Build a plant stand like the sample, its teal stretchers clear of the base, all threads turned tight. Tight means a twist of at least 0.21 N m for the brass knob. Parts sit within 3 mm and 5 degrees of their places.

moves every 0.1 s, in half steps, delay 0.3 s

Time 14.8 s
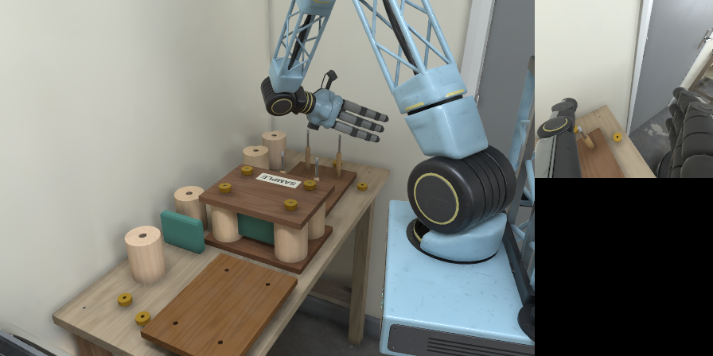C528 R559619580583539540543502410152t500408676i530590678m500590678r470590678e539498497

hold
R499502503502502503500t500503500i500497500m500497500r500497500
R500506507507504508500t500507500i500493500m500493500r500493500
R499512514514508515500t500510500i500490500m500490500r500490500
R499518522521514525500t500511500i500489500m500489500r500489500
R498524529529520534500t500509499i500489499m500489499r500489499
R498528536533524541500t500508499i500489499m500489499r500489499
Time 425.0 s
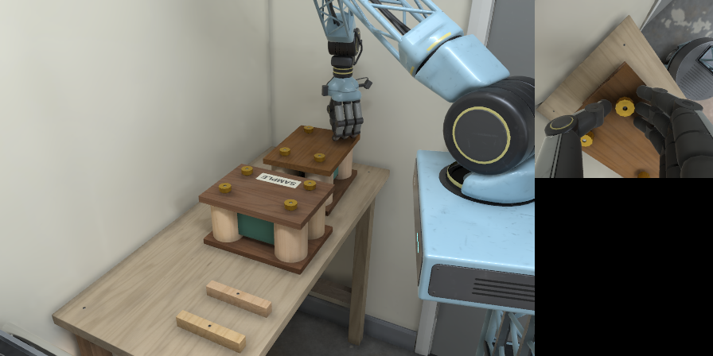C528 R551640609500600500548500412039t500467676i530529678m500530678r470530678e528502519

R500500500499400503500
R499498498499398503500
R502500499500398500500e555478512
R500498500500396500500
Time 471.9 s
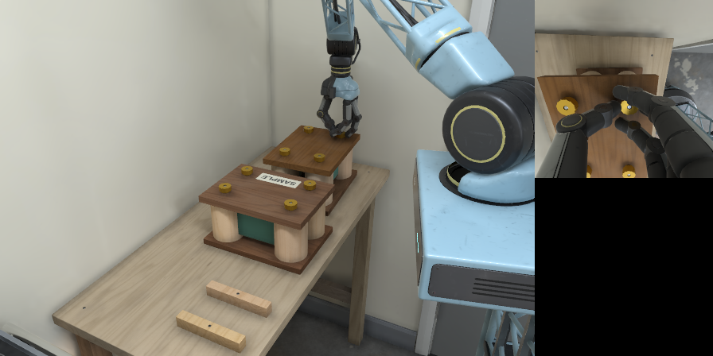C528 R550640610499600500587501451030t500482674i530493672m500536679r470497673e534499521

R501488497t500486501i500528503m500509500r500524502
R502472496t500488500i500525501m500511499r500521501
R504460491502500499500t500488501i500521501m500511500r500520501
R507446480507500500500t500487500i500516500m500512500r500516500
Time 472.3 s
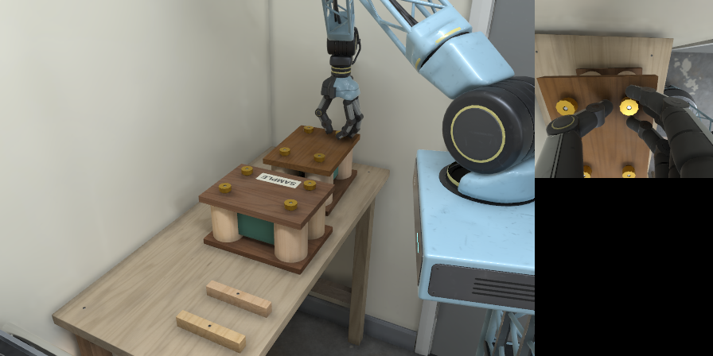C528 R550639610499600500587501451057t500465675i530519677m500546678r470522677e534498520

R508440465513500502500t500487500i500514500m500512500r500513500
R511434452519500505500t500487500i500513500m500512500r500512500
R512436442524500505500t500487500i500512500m500512500r500512500
R510442441524500505500t500487500i500512500m500512500r500512500
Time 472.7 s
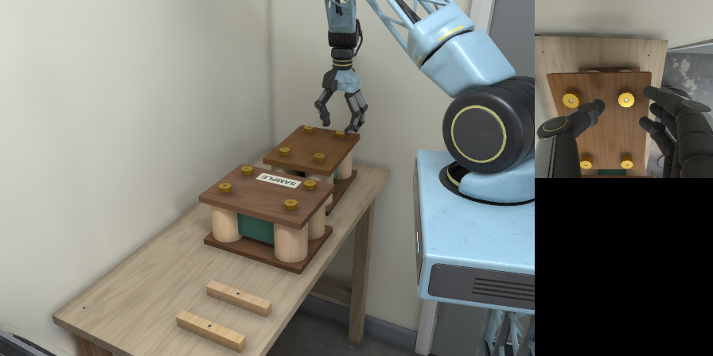C528 R551631607499600504587503451083t500452676i530544678m500559678r470544678e536489513

R508450447521500504500t500487500i500512500m500512500r500512500
R507464464514500504500i500509500r500509500
R506478478508500502500t500495500m500503500
R501492490t500499500
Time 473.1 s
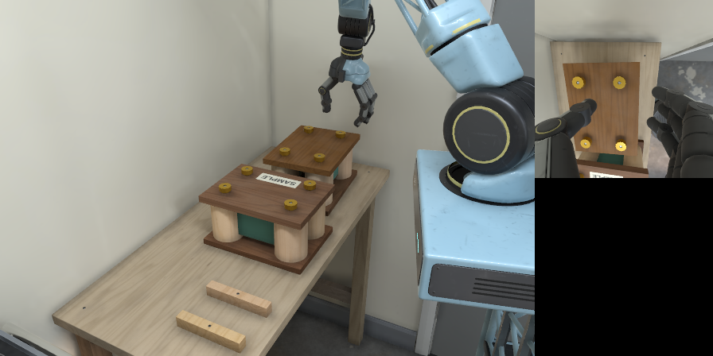C528 R553617595495598521587515453115t500436676i530560678m500575679r470560678e544471497

Rm500498500
Ri500501500m500497500
R500500500m500497500
Rm500497500
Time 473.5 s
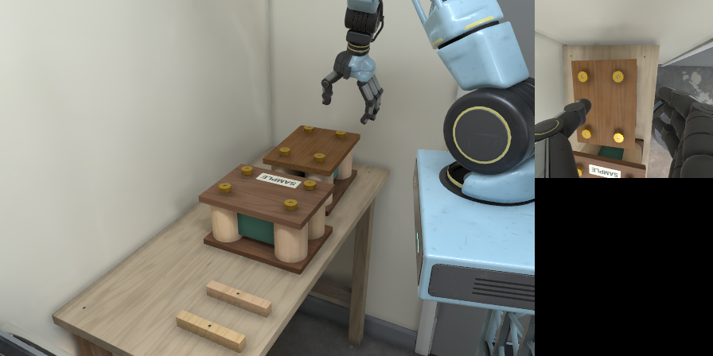C528 R554614592494597525587518453123t500432676i530565678m500578679r470565678e547467492

Rm500497500r500501500
Rm500497500
Rm500497500
Rm500497500
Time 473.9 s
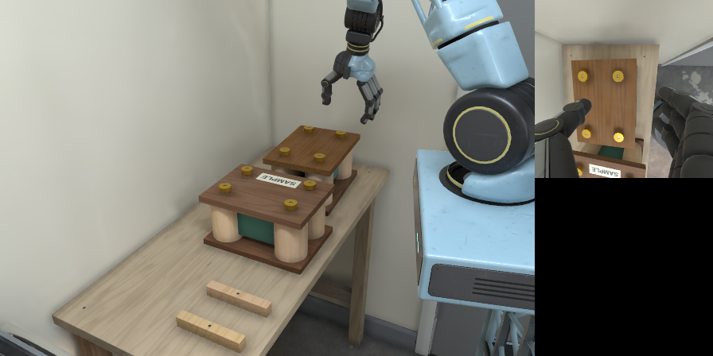C528 R554614592494597525587518453119t500432676i530565678m500575679r470565678e546467492

Rm500497500
Rm500497500
Rm500497500
Rm500497500
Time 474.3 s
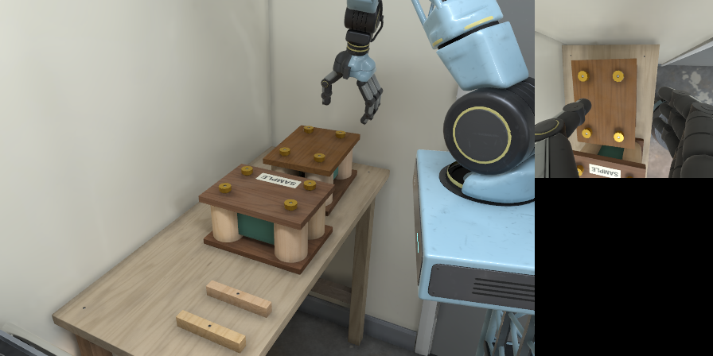C528 R554614592494597525587518453116t500432676i530565678m500572678r470565678e546467492

Rm500497500
Rm500497500
done
